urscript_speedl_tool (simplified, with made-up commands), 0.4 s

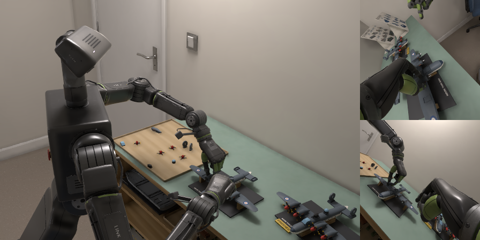R 142 810 1084, 29 76 58, 36 -65 67, 0, tips 21 44 80, 18 48 124, 6 44 74, -10 40 66, -22 38 59. L 127 887 1297, 2 100 -2, -63 3 77, 4, tips 15 -33 124, 16 -60 126, 7 -44 65, -10 -43 57, -21 -41 52. Base. Camera 969, 0 45 89, 100 -1 0

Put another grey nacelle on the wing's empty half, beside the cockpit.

right: speedl(in_tool([0.001, 0.000, 0.000, 0.00, 0.00, 0.00]), a=5)
right: rq_move(255)
right: set_thumb([0.000, 0.000, 0.000])
right: set_index([0.000, 0.000, 0.000])
right: set_middle([0.000, 0.000, 0.000])
right: set_ring([0.000, 0.000, 0.000])
right: set_little([0.000, 0.000, 0.000])
left: speedl(in_tool([0.000, 0.001, 0.006, 0.00, 0.00, 0.00]), a=5)
left: rq_move(255)
left: set_thumb([0.000, 0.000, 0.000])
left: set_index([0.000, 0.000, 0.000])
left: set_middle([0.000, 0.000, 0.000])
left: set_ring([0.000, 0.000, 0.000])
left: set_little([0.000, 0.000, 0.000])
set_base([0.000, 0.000, 0.000])
